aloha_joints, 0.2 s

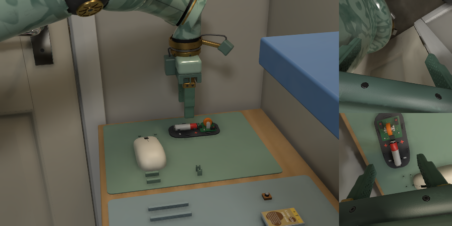R joints -28 121 12 70 148 -79 75, 517 -587 851, 0 0 -100, -91 -42 0, 70. L joints -61 10 -4 122 8 -47 7, 18 252 527, 7 0 -100, 32 95 2, 110. Torso joints 181. Camera -280 -809 1256, 84 28 -46, 30 -95 -2
[-1.061, 0.174, -0.075, 2.124, 0.142, -0.825, 0.130, 1.00, -0.488, 2.108, 0.214, 1.218, 2.582, -1.379, 1.315, 0.64, 0.181]

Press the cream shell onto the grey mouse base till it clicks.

[-1.061, 0.174, -0.075, 2.124, 0.142, -0.825, 0.130, 1.00, -0.473, 2.111, 0.210, 1.218, 2.590, -1.397, 1.322, 0.64, 0.181]
